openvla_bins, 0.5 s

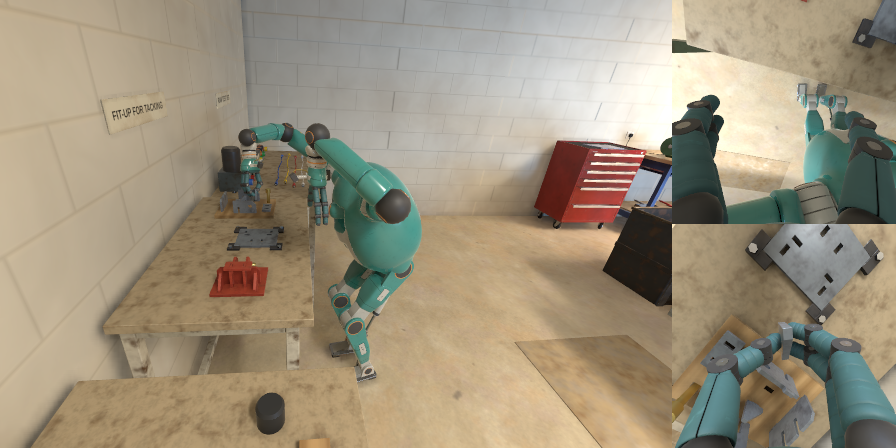R -360 -135 1361, 7 98 17, -61 17 -77, 1, tips 0 -9 144, 12 10 146, -12 10 146. L -65 -42 1001, -5 90 43, -31 -42 85, 126, tips 0 75 145, 12 -74 147, -12 -74 147. Base. Camera 619, 5 -90 -43

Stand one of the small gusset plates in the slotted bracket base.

161 146 93 125 193 158 0 128 128 128 128 128 128 128 128 128 128 128 128 128 128 128 255 128 128 128 128 128 128 128 128 128 128 128 128
